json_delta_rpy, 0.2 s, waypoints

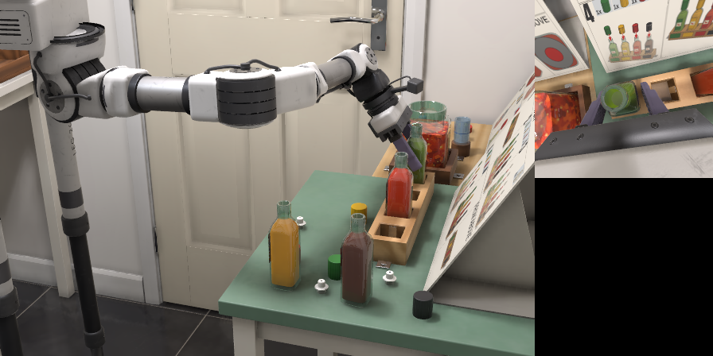R 851 219 91, 57 -7 -82, -13 -99 0, 58. Base. Camera 892 -1272 712, -21 89 -41, 98 22 -3

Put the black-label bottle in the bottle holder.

{"arm": {"position": {"x": -5.7, "y": 1.0, "z": 7.0}}}
